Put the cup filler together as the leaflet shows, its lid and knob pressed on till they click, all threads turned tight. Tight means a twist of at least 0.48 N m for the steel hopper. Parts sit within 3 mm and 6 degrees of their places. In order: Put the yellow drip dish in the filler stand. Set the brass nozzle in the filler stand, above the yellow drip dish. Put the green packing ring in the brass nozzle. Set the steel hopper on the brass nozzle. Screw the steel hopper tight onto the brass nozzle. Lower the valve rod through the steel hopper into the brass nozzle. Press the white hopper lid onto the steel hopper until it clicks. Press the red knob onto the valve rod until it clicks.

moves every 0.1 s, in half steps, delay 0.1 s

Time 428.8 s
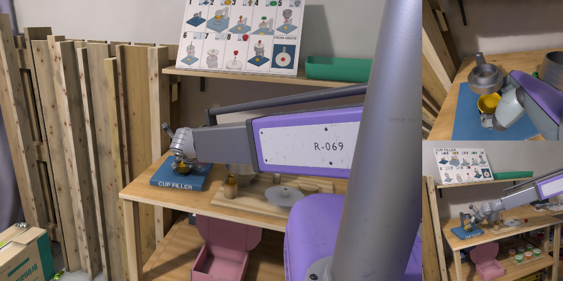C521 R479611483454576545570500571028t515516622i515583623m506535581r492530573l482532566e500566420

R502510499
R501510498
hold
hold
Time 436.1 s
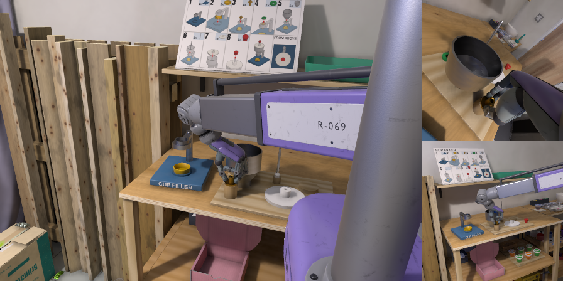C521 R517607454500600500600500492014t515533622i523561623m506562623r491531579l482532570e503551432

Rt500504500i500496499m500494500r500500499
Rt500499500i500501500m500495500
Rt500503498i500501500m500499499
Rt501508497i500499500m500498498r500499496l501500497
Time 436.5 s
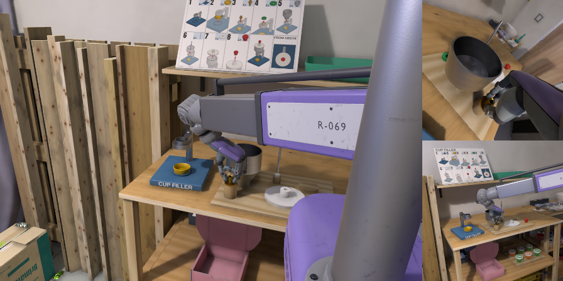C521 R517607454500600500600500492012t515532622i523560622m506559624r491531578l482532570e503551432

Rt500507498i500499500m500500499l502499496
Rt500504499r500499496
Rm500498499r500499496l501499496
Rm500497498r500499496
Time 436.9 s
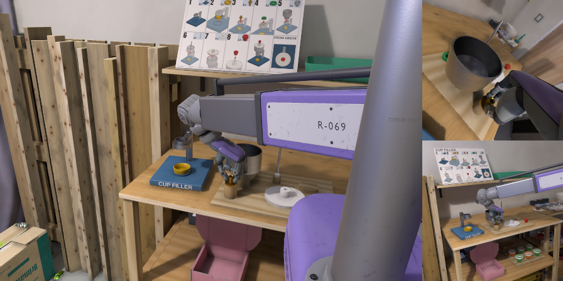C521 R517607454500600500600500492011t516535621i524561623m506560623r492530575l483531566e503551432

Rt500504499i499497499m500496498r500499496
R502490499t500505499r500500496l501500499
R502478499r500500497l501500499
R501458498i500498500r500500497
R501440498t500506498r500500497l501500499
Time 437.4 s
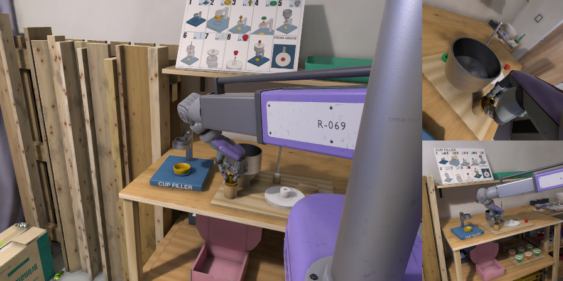C521 R517604454500600500600500492011t516534622i523560622m507560622r492530570l483531563e503547432

R499434498500494500500r500500497
R493442496500480500500t500507498i500497499m499496499r500500497l501500499
R487454493500468500500r500500497l501500499
R486466492500462500500r500500497l501500499
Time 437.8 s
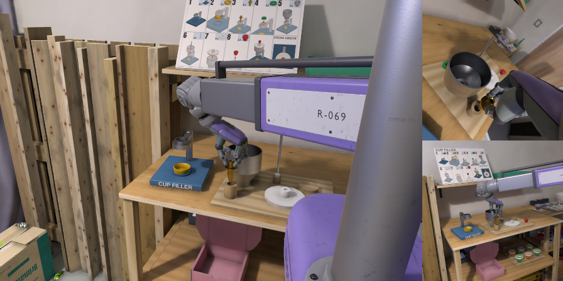C521 R516593454500600500600500498010t516535622i524560622m506560622r492529569l483531561e503539430

R485472494500460500500r500500497
R482474497500460500500r499500497l501500499
R477474500502460501500
R473474508502460501500
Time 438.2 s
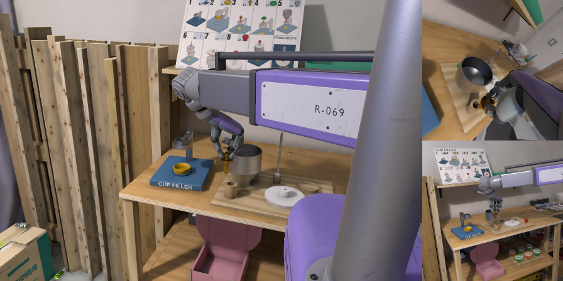C521 R512587453500600499597500526010t516535622i524560622m506560623r492529567l483530559e502534422

R470474513500460500500
R466476518500460500500
R465476524502460501500
R464476528502460501500
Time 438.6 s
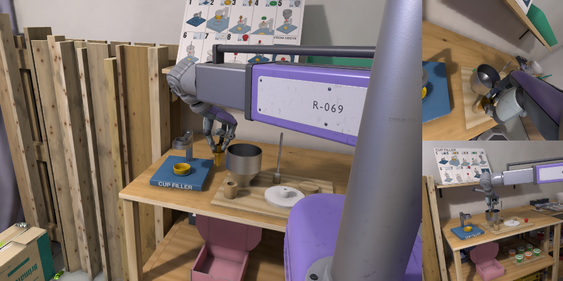C521 R505581456500600499583500555010t516535622i524560622m506560623r492529566l483530559e499529418

R461474529500460500500
R459474533500460500500
R456474534501460502500
R457476538501460502500
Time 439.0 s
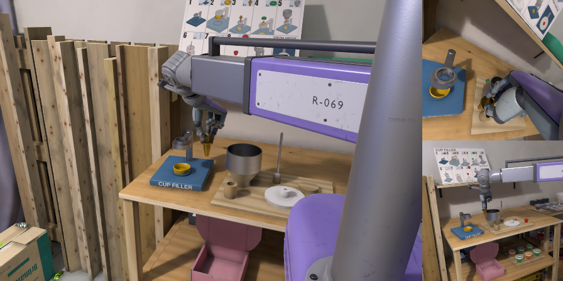C521 R497577462501600499567500575010t516535622i524560622m506560623r492529566l483530559e497526419

R457476540501460502500
R458478541502460501500
R460478543502460501500
R463480548499458502500
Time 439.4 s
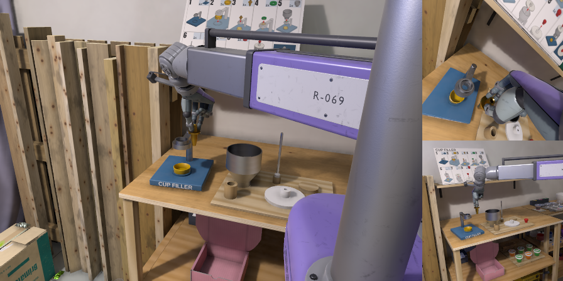C521 R488573470501600500543500590010t516535622i524560622m506560623r492529566l483530559e495522424

R466484553499460502500
R470488552501464502500
R479500542501472502500
R490512524501484502500
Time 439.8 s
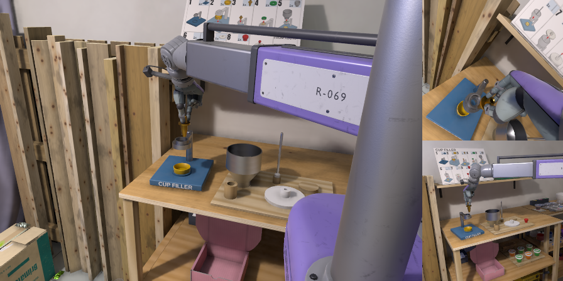C521 R479570482501600500513500599010t516535622i524560622m506560623r492529566l483530559e495520434

R497516510
R502508501
R502502499500500500500
hold
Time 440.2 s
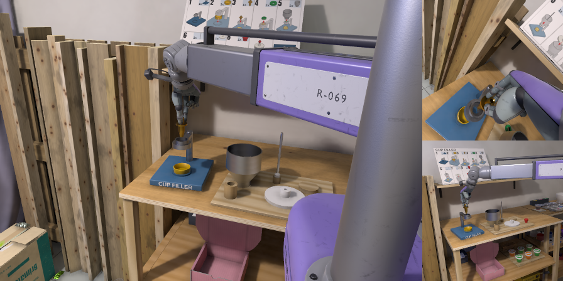C521 R478572484500600500508500600010t516535622i524560622m506560623r492529566l483530559e495522436

hold
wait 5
R501502496
R502510494
R501526496
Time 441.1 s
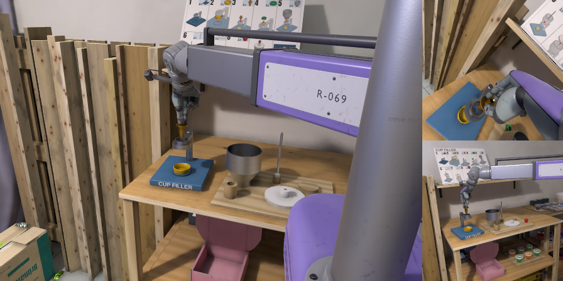C521 R478573484500600500508500600010t516535622i524560622m506560623r492529566l483530559e495522436

R501538498
R501542498
R502542499
R502532499500500500500
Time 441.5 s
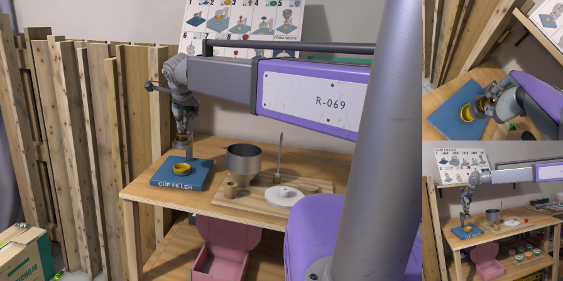C521 R478582484500600500508500600010t516535622i524560622m506560623r492529566l483530559e495529435

R502522499t499507497i499496499r500500498l500501501
hold
Rt499505499i499497500m500497499
R501498498t500502500i500499500m500499500r499500500l501500500
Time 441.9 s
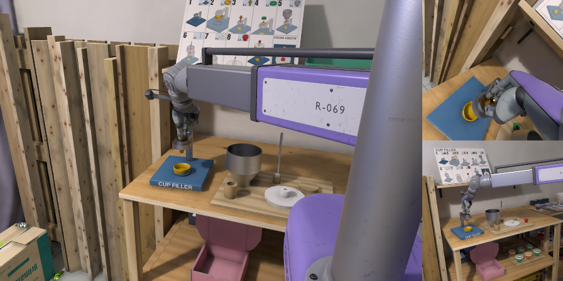C521 R478586484500600500508500600010t515535622i524560622m506560623r492529566l482531559e495533435

Rt501500500i500501500m500501500r500500501
Rt501500500
R502496499t501499500i500501500
Rt501498500i500502500m500501500
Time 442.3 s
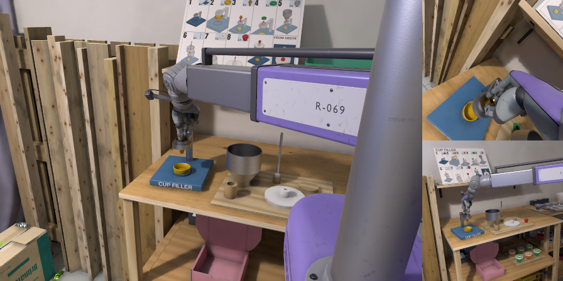C521 R478586484500600500508500600012t515534622i524561623m506561623r492529567l483531559e495534435

Rt501496500i500504500m500503500
Rt500491500i500508500m500508500r500500503l500500502
Rt500487500i500510500m500510500r500500505l500499506
Rt499492500m500507500r500500506
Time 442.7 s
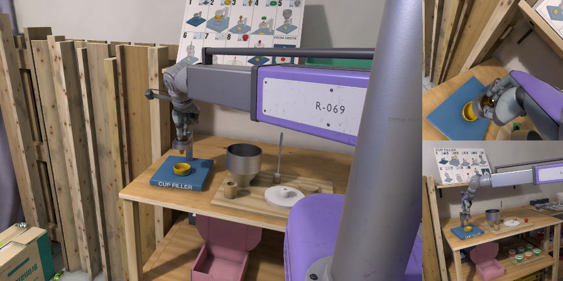C521 R478586484500600500508500600023t516529622i524567623m506566623r492529568l483531560e495533435

Rt500497500i500503500r499500505l500500506
Rt500501500r499501503l500500504
R502488499i500499500r499501503l500502505
R501476498r500501502l500502504
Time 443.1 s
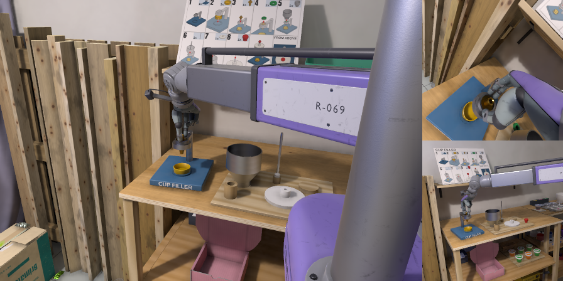C521 R478586484500600500508500600033t515523622i524572623m506571623r491530575l482530566e495533435

R501460498r500501502l500502504
R502448499r500501501l500501502
R502452499r500501501l500501502
R502466499
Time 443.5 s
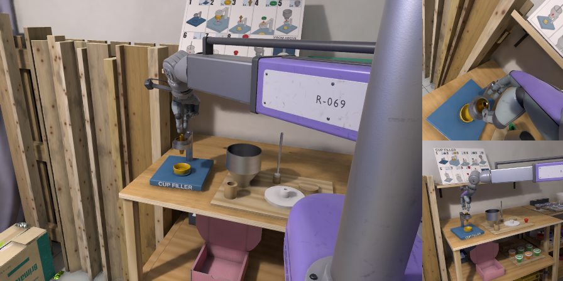C521 R478577484500600500508500600032t515524622i524571623m506571623r491531578l482532570e495527435

R501484498
hold
R502496499
hold
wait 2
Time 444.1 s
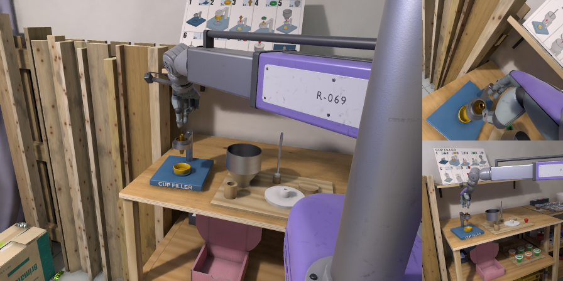C521 R478575484500600500508500600032t515524622i524571623m506571623r491532578l482532570e495524435

Rt500499500i500502500m500499499
Rt499492502i498510501m500492496
Rt500480502i496521499m499481487
Rt500472500i495527496m499474477
Rt500474498i494522495m501475470
Ri495513496m501485481
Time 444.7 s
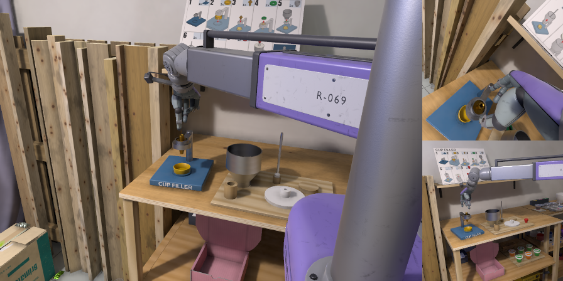C521 R478575484500600500508500600050t515507624i520590622m505553611r491532578l482532570e495524435

Rm501492490
Rm500497494
Rm500498495
R506500502500502500500t501504500i500497501
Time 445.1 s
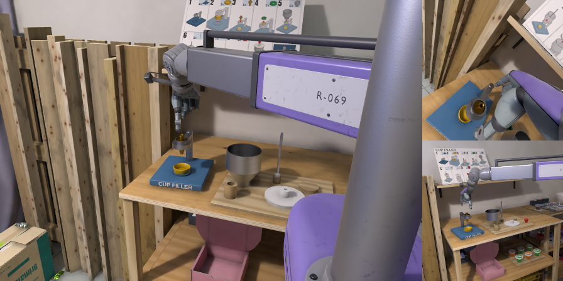C521 R478575484500600500508500600065t515491622i516603619m506537591r491532578l482532570e495524435

R513506505501506498500t501508500i500494502
R529514514499514496500t500511500i499491502
R548524523498524493500t500511500i500490502
R562532531498530491500t500511500i500491502
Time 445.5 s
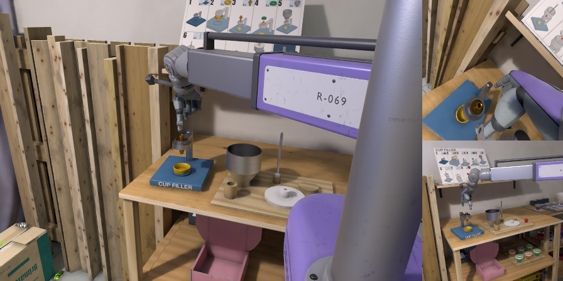C521 R481576485502600500513500599054t515498622i515598620m506536587r491532578l482532570e495525437

R572538533497534489500t500511500i500495501
R576538534497538487500t500510500i500495501
R578538535497538487500t500507500i500493501
R583538532495538488500t500505500i500491501
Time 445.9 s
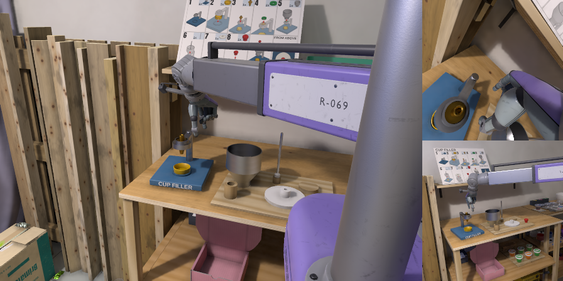C521 R495584492508600496536501593037t515511622i515589622m506536587r491532578l482532570e498532445

R586538528495538488500t500499500
R585536522494538490500t500503500i500485500m500499498r500499498l501500499
R583536515492538490500t500494500i499500500m500500499r500500499l500500501
R576532509492538490500t500498500i499500500m500501500l500500501
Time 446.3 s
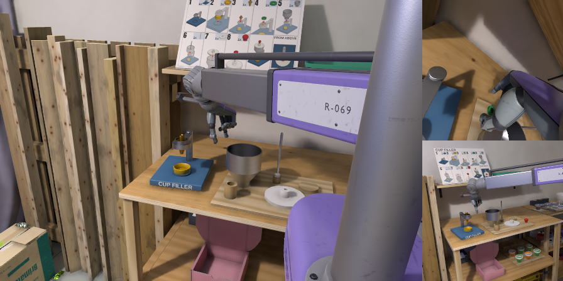C521 R512592498514598489560500580028t515514622i515578623m506536587r491532578l482532570e504539457

R568530507492538490500t500501500i500504500m500501501l500500501
R559528503490538491500i500501500
R551528501489538493500t500504500i500501500
R546528497489536493500
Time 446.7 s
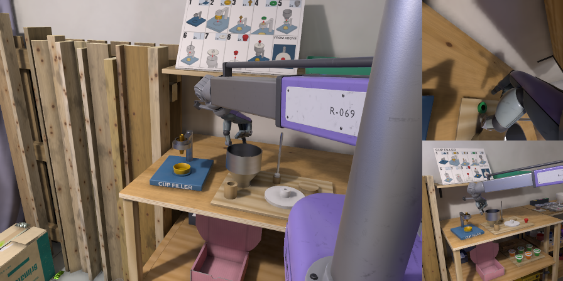C521 R527599500516597479580500560028t515514622i515578623m506537587r491532578l482532570e510546468

R542528496491534494500
R534528494493526496500
R520526493494514498500
R510520492
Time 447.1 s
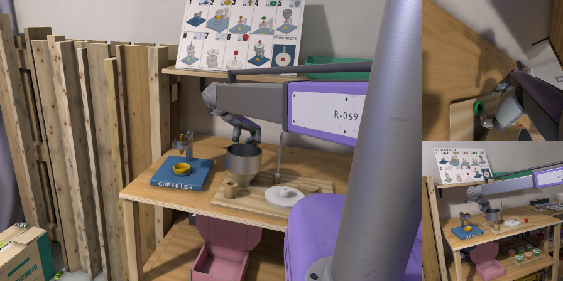C521 R535606499513594470592500540027t515516622i515580623m506537587r491532578l482532570e514552477

hold
R503500497t501510498i501493500m500499499r500499499l501500499
Rt502526493i503475497m500498496r500499496l501500497
Rt500499500i500504500m500500501r500499500l500500501
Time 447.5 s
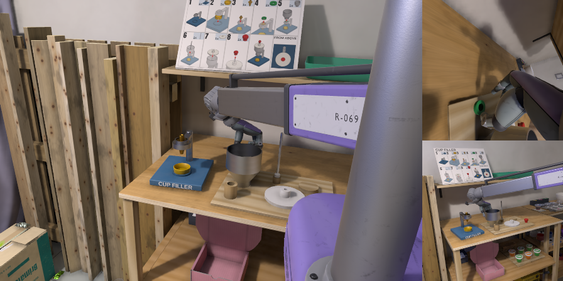C521 R536608498513594468592500538025t516518622i515578623m506536587r491532578l482532570e515555477

Ri499507500m500501501r500500501
Rt498487503i498511500m500501502l500501502
Rt499493501i499504500
hold
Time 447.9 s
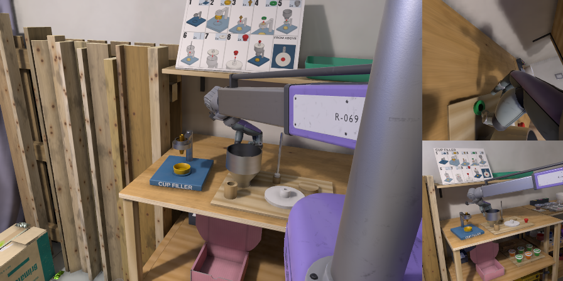C521 R536608498513594468592500538022t515519622i515577623m506536587r492531578l481532571e515555477

Ri500502500
hold
R501500498t500501500i500504500
R503508495i500501500
R504520491i500502500
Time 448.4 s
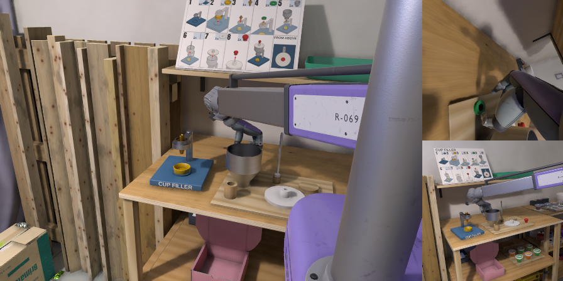C521 R536609498513594468592500538026t515517622i515581623m506536587r492531578l481533570e515555477

R506532485t500505499i500496500m500499498r500500498l501499499
R506540483t500501500i500501500m500500501r500500499l501500500
R506536485t500502500i500498500m500500501
R505526489t500502501i500498500
